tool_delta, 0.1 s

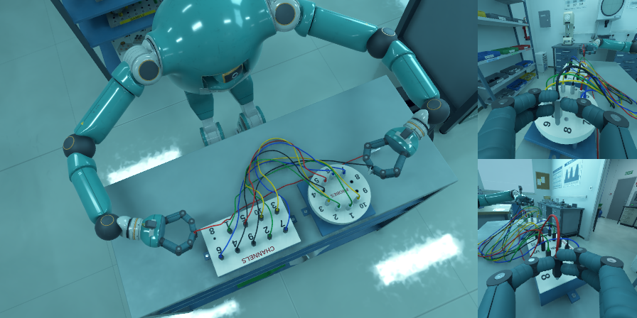R -189 991 176, 98 18 -6, -4 -9 -99, 4, tips 0 -12 130, 12 7 130, -12 11 131. L 294 957 338, -75 23 -62, -62 8 78, 4, tips 0 12 130, 12 -7 130, -12 -11 131. Base. Camera 1121, -7 93 37, 100 7 0

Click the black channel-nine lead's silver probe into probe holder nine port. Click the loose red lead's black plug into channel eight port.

R494498528499512504496t500512493i500493496m500489494 L493491526501512497496t500490493i500507496m500510494 B500500500
